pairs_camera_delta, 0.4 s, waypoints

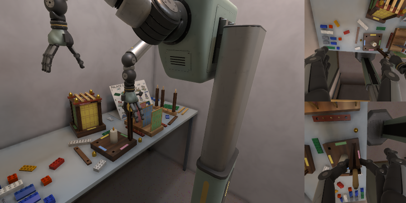R -129 81 916, -2 95 30, 78 21 -60, 16, tips 0 -19 144, 23 77 145, 0 14 144, -23 77 145. L -379 -153 681, -5 93 35, 63 -25 73, 126, tips 0 76 145, 23 -74 147, 0 -74 147, -23 -74 147. Base. Camera 604, 4 -94 -34

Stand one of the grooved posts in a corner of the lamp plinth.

R: position x=+2 y=+16 z=+7 rotation rx=+0.0 ry=+0.1 rz=-0.3 grip=-16 thumb thumb_x=+0 thumb_y=+28 thumb_z=-14 index index_x=+0 index_y=+0 index_z=+0 middle middle_x=+0 middle_y=-39 middle_z=-25 ring ring_x=+0 ring_y=+0 ring_z=+0 | L: position x=-1 y=+0 z=+1 rotation rx=-0.1 ry=+0.0 rz=+0.0 | base forward=+0 left=+0 turn_left=+0.0
